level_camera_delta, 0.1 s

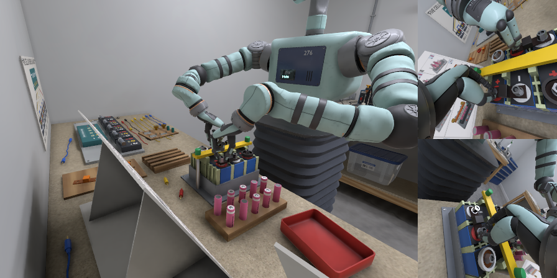R 26 256 668, 0 100 0, 96 0 -27, 2, tips 13 29 104, 13 49 104, 6 37 55. L 44 256 552, 1 100 0, 96 -1 -28, 1, tips 13 -31 104, 14 -51 105, 6 -37 55. Base. Camera 378, 1 34 94, 100 -2 0

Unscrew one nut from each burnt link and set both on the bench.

R501499499500457500498t500507498i501493498m500500498 L500500499500456501499t501493498i500508498m500500499
